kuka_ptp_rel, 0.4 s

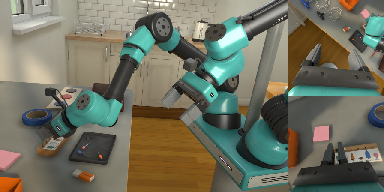R joints -24 62 89 -106 52 -52, 802 51 78, 76 -31 -57, -37 -93 0, 13. L joints -5 -1 130 101 -23 83, 449 258 235, 69 9 -72, 25 -96 12, 76. Camera 714 823 509, -27 -89 -37, -96 26 7

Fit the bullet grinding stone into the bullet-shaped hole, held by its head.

R: PTP_REL {A1 3.67, A2 -7.90, A3 8.31, A4 -4.67, A5 -4.15, A6 0.04}
L: PTP_REL {A1 -0.73, A2 10.88, A3 -11.82, A4 10.88, A5 -9.15, A6 -21.47}
L: GRIP(22.8)
